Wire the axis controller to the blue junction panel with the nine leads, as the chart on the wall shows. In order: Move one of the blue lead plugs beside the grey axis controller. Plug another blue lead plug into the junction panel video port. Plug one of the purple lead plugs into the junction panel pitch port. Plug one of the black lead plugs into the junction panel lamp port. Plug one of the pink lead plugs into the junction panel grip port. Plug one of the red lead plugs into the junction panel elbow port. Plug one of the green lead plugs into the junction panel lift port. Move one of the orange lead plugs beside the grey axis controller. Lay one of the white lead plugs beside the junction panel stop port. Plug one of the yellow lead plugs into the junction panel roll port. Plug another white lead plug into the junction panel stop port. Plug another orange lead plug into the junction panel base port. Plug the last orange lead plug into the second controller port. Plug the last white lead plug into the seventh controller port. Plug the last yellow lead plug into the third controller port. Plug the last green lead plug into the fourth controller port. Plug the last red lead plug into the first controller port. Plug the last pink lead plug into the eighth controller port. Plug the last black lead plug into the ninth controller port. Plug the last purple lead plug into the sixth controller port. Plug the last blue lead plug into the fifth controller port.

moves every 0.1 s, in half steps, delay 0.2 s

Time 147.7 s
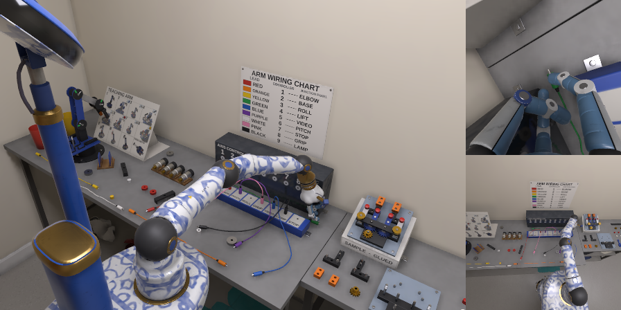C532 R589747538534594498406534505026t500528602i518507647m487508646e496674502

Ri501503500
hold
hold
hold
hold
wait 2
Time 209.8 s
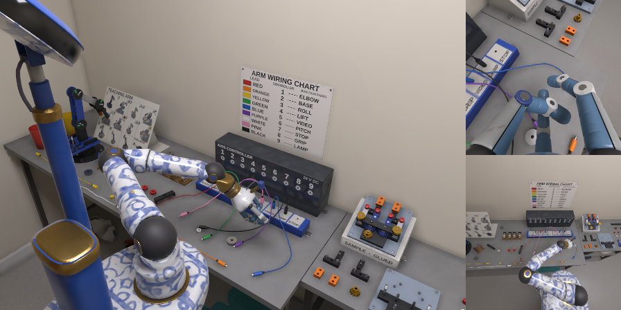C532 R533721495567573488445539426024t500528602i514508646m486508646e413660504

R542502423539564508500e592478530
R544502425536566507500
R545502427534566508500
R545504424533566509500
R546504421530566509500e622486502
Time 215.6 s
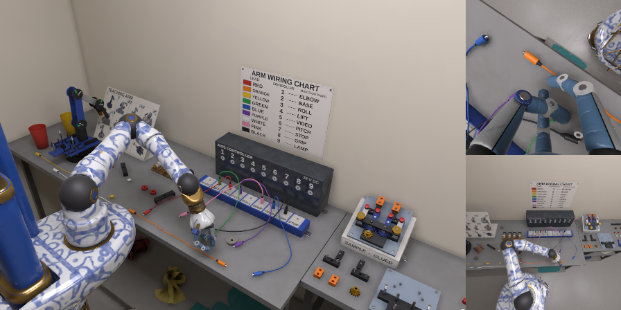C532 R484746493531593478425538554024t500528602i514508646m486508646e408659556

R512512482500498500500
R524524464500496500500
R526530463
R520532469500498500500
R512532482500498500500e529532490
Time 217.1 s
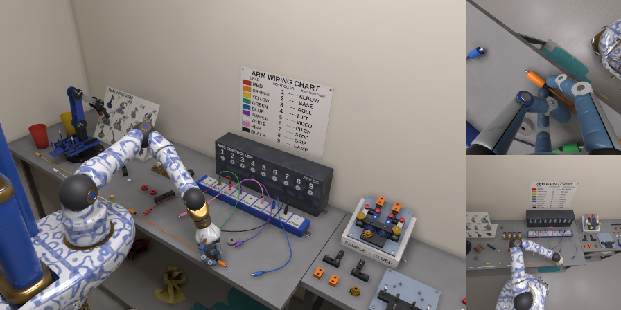C532 R490755484531593479423538552022t500528602i512507647m488507647e420666553

R500512500i484491489m516491489
Rt500500501i483490489
Ri486493492m513493492
Ri489499495m511499495
Ri490501496m512499494
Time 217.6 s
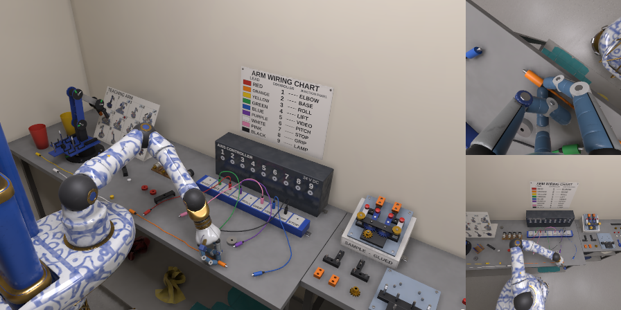C532 R490757484531593479423537552015t500528602i509501643m491501643e420667553

Rm512498493
Rt500500499m512497493
hold
hold
hold
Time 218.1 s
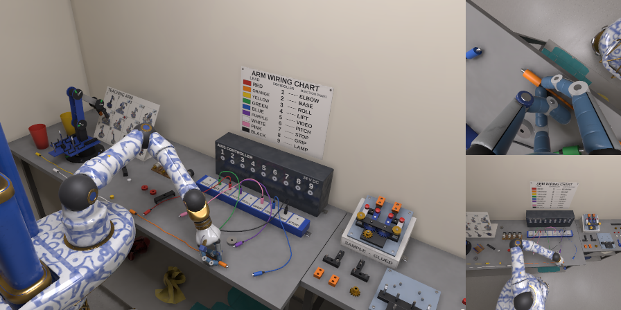C532 R490757484531593479423537552015t500528602i509500644m492500643e420667553

R500482500
R500464500
R499460498
R500464500
R500478500
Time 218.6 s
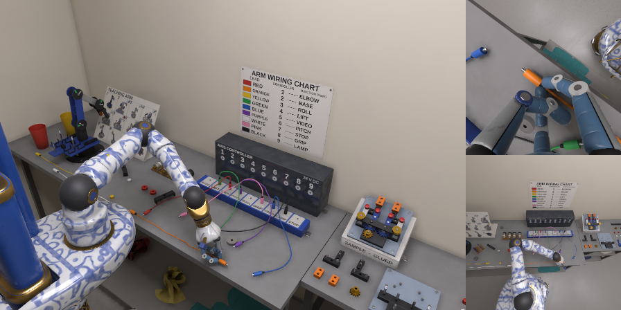C532 R490753484531593479423538552015t500528602i509501644m492500643e420664553

Re499500498
hold
hold
R500466500
R503430498502500499500e488458496
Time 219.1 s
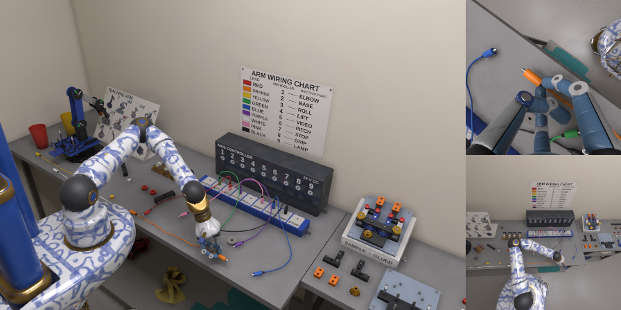C532 R490748484531593479423537552015t500528602i509501644m492500643e419661553

R512406489504504495500e492450491
R524394479506508491500e499444484
R536386468510512483500e510438472
R543384464516516477500e515436466
R542392477520518477500e509440467
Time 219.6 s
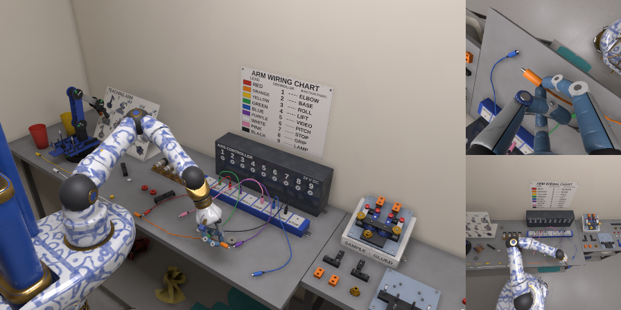C532 R494725481535592481427540556015t500528602i509501644m492500643e418646549

R539404500523518477500e498452475
R528420539525518480500
R518434577528518484500
R507446604533518485500
R498456619539518486500e426490519
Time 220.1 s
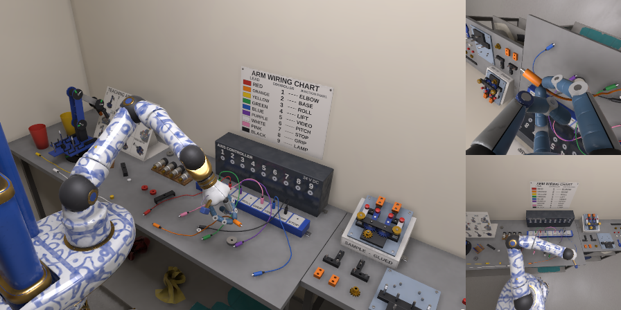C532 R504698484551586493447538576014t500528602i509501644m492500643e413634545

R486468625541518489500e421496519
R476480629543516493500e420494513
R468490628547516498500e424492505
R459498626548514504500e429492502
R457502626551512507500e438488494
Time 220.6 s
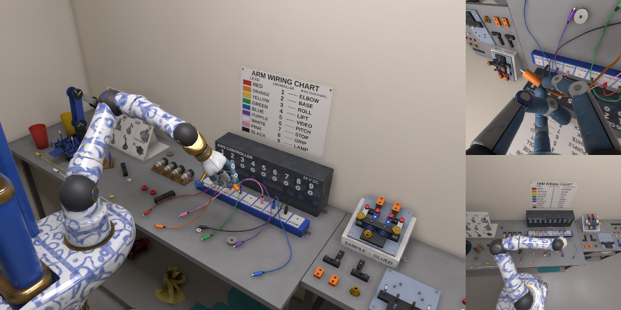C532 R502689514559580512463514592015t500528602i509501644m492500643e395632549

R457502626553510510500e446482488
R458502624554508516500e461480485
R458502624555508521500e472478483
R460508623557506524500e486478483
R463516621557502527500e505484489
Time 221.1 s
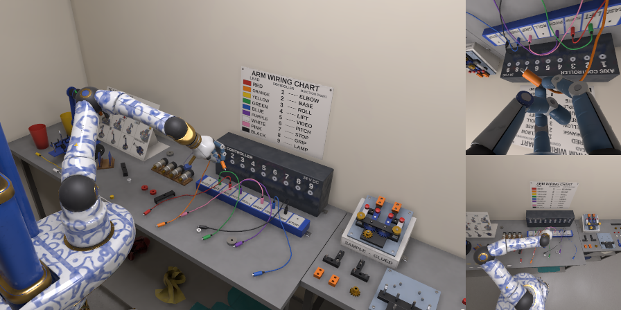C532 R489688554555571545478461589014t500528602i509501644m492500643e377628546

R472534615556500530500e530498502
R479556605556498532500e553516515
R490578586551496533500e574540527
R499590570546494529500e586562534
R505598557534494523500e578574534
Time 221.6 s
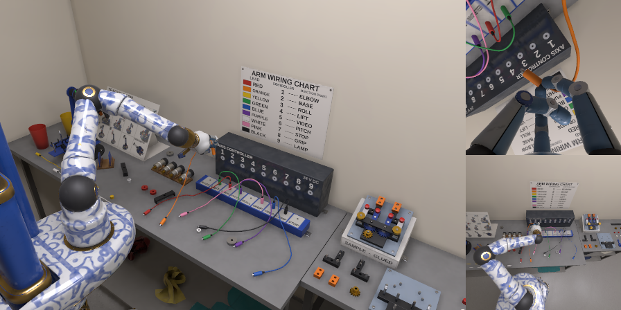C532 R480698587538552576498418557014t500528602i509501644m492500643e386631548

R507600546524496515500e566580530
R507598532514498510500e548578525
R506594516e535574520
R502586503503500501500e524564515
R497570492502500499500e517552510
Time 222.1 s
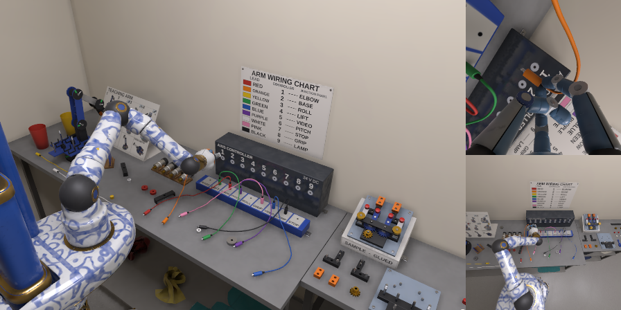C532 R481723601528538588512408536014t500528602i509501644m492500643e401651556

R487542477
R479518468
R485504478
R496500493
hold
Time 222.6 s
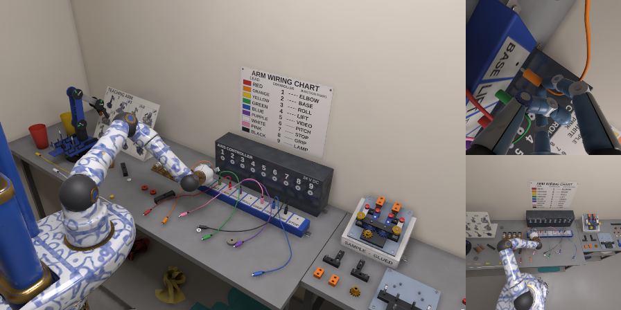C532 R478736596528537588511407535014t500528602i509501644m492500643e403658558

hold
hold
R497504502504500495500
R493510504508500490500
R495512503507500493500
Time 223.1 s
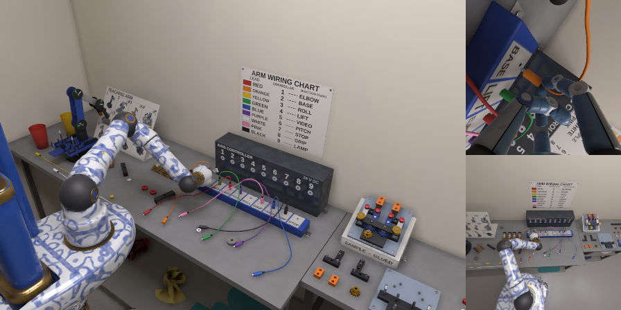C532 R477736596528537589511407535014t500528602i509501644m492500643e402658558

R498512501
R501512497t500500501i490498495m511497493
R501512497i489496494
R499510498i489494492m511494492
hold
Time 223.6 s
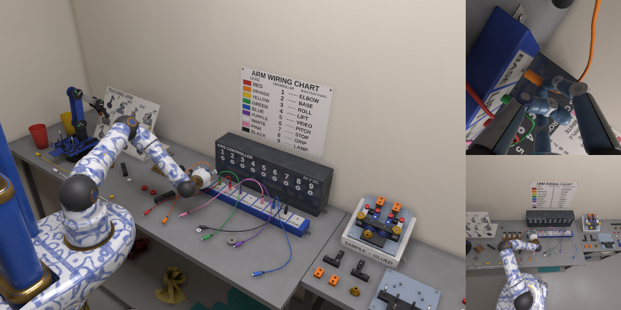C532 R477738597530532590507405531013t500528602i507503644m493501643e403662558

hold
Rt500500498i490494493
hold
R501500497
R502496496
